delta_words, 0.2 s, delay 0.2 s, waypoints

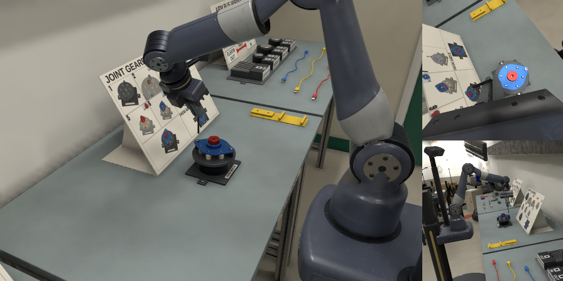R -36 415 856, 32 84 43, 80 1 -60, 5. Base. Camera 584, 0 51 86, 100 0 0

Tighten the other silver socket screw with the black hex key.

R right 2 up 1 near 3 ccw 45 close 5 B500501500
